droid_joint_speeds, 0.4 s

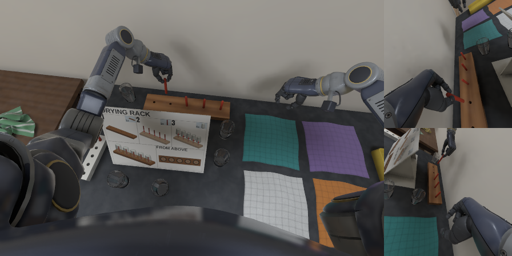R joints 72 69 -91 83 97 -60 -52, 494 -301 252, 0 -1 -100, 57 82 0, 14, tips 15 26 124, 15 68 126, 6 44 74, -10 40 66, -21 39 59. L joints 29 49 -42 58 63 -78 -60, 592 173 218, -1 0 -100, -42 91 1, 0, tips 17 -37 124, 16 -59 126, 7 -44 69, -10 -41 61, -22 -40 55. Torso joints 761. Base. Head 6 64. Camera 96 5 800, 43 4 -90, 10 -99 0

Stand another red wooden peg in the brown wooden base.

[0.00, 0.00, 0.00, 0.00, 0.00, 0.00, 0.00, 0.85, 0.000, 0.000, 0.000, 0.000, 0.000, 0.000, 0.000, 0.000, 0.000, 0.000, 0.000, 0.000, 0.000, 0.000, 0.000, -0.03, -0.04, 0.00, -0.06, -0.01, 0.08, -0.07, 1.00, 0.000, 0.000, 0.000, 0.000, 0.000, 0.000, 0.000, 0.000, 0.000, 0.000, 0.000, 0.000, 0.000, 0.000, 0.000, 0.000, 0.000, 0.000, 0.000, 0.00, 0.00]
